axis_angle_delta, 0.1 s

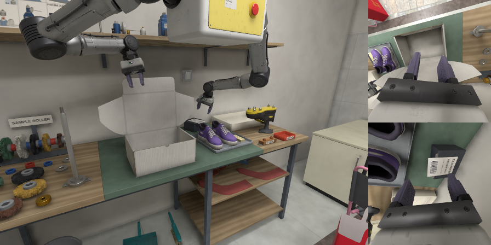R 458 -389 186, 30 0 -95, 87 40 28, 74. L 326 165 417, -34 1 -94, 54 82 -18, 40. Base. Camera -480 517 499, 75 -58 -30, -61 -79 -1

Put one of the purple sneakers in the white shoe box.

right position: -3.3 1.7 -0.7; rotation: -0.33 0.09 0.94 9.1
left position: 1.8 3.6 -1.0; rotation: -0.05 -0.20 -0.98 11.1
base: 0.0 0.0 0.0
